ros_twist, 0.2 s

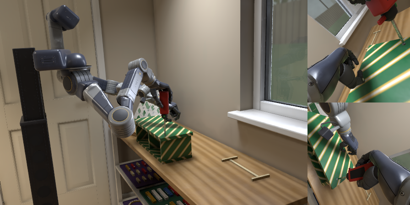R 462 -211 1060, 18 -10 -98, 85 52 11, 35, tips -3 19 122, 21 65 124, 5 74 125, -12 79 121, -27 68 109. L 571 -116 934, 24 -19 -95, -61 73 -30, 8, tips 18 -30 107, 18 -64 108, 6 -43 74, -10 -40 66, -22 -39 59. Base. Camera -62 -1394 1330, 37 91 -20, 92 -39 -6

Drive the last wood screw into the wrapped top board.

right_twist: {linear: {x: 0.000, y: 0.000, z: -0.002}, angular: {x: 0.00, y: 0.00, z: 0.00}}
right_gripper: {position: 0.020}
right_thumb: {thumb_x: 0.000, thumb_y: 0.000, thumb_z: 0.000}
right_index: {index_x: 0.000, index_y: 0.000, index_z: 0.000}
right_middle: {middle_x: 0.000, middle_y: 0.000, middle_z: 0.000}
right_ring: {ring_x: 0.000, ring_y: 0.000, ring_z: 0.000}
right_little: {little_x: 0.000, little_y: 0.000, little_z: 0.000}
left_twist: {linear: {x: 0.000, y: 0.000, z: 0.000}, angular: {x: 0.00, y: 0.00, z: 0.00}}
left_gripper: {position: 0.008}
left_thumb: {thumb_x: 0.000, thumb_y: 0.000, thumb_z: 0.000}
left_index: {index_x: 0.000, index_y: 0.000, index_z: 0.000}
left_middle: {middle_x: 0.000, middle_y: 0.000, middle_z: 0.000}
left_ring: {ring_x: 0.000, ring_y: 0.000, ring_z: 0.000}
left_little: {little_x: 0.000, little_y: 0.000, little_z: 0.000}
cmd_vel: {linear: {x: 0.000, y: 0.000}, angular: {z: 0.00}}
